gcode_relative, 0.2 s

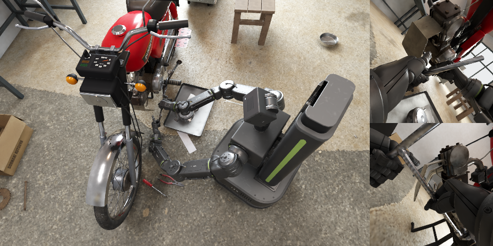R 686 68 240, 63 0 -78, 71 39 58, 0, tips 11 48 93, 18 24 96, 5 39 51, -9 36 47, -18 35 43. L 620 123 237, -8 -98 17, -100 7 -6, 0, tips 46 -84 66, 16 -31 49, 4 -36 43, -11 -36 39, -24 -37 41. Base. Camera -34 563 1551, 34 -33 -88, -79 -61 -7

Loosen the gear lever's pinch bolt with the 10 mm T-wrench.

T2 G91 G1 X1.7 Y2.1 Z3.3 A-3.7 B6.9 C-0.3 S0.0
